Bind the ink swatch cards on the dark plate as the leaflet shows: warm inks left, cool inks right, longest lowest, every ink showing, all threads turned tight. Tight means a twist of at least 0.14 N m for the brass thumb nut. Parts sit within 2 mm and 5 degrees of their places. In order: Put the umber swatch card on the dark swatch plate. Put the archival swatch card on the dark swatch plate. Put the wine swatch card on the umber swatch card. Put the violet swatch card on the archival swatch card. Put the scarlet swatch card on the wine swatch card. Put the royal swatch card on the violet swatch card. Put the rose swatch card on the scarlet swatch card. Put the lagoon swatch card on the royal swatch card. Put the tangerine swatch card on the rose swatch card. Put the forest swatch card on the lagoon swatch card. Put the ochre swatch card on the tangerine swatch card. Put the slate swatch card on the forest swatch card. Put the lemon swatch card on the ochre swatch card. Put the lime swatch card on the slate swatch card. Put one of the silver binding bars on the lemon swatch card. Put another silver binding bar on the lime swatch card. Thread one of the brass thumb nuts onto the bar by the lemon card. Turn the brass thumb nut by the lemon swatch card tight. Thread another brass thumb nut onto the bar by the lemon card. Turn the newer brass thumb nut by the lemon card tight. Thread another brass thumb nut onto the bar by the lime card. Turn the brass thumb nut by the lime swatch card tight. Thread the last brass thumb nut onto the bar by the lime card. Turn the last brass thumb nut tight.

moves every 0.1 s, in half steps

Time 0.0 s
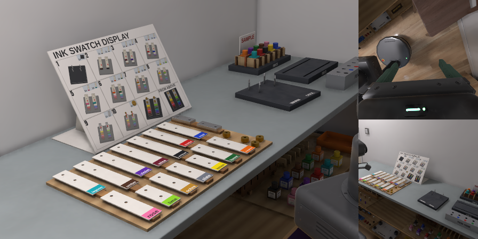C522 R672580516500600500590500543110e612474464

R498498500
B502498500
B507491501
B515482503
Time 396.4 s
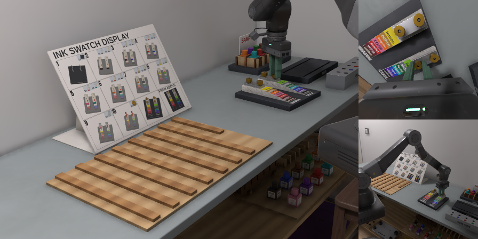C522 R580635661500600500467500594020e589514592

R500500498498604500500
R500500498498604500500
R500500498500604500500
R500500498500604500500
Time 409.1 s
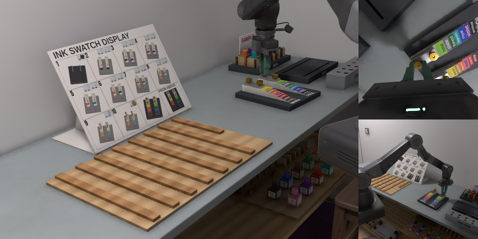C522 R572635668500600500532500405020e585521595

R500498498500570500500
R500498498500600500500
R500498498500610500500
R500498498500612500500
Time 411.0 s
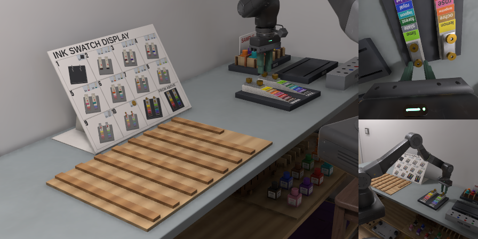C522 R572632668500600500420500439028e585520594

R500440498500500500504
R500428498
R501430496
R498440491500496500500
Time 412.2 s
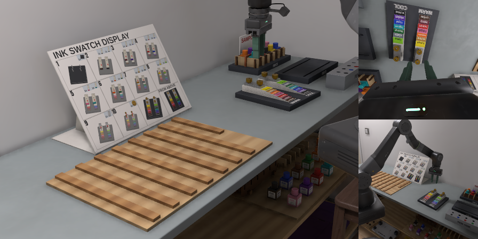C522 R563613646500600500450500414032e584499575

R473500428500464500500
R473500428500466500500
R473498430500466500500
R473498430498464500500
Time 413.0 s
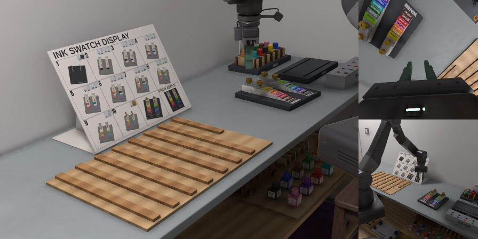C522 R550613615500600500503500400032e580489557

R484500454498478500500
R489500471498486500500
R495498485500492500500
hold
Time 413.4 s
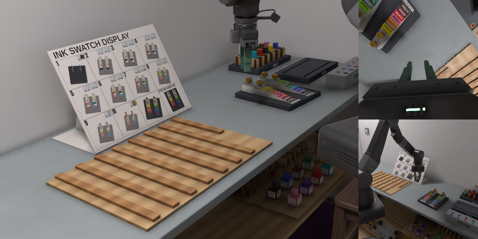C522 R548613609500600500513500401032e579487554

hold
hold
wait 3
R504500499
hold
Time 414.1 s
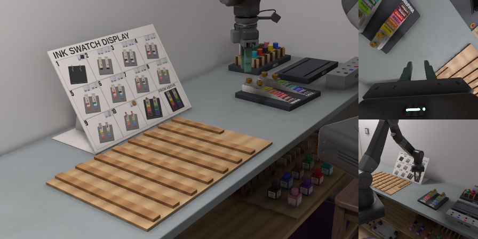C522 R548613609500600500513500401032e579487553

hold
hold
hold
hold
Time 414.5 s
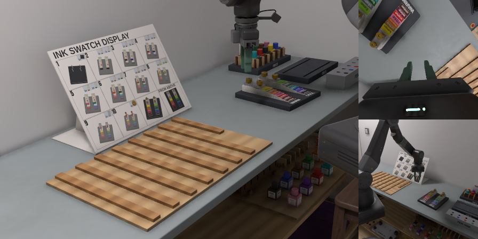C522 R548613609500600500513500401032e579487553

hold
hold
hold
hold
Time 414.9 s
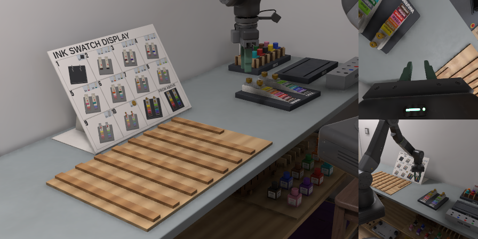C522 R548613610500600500513500401032e579487554

done
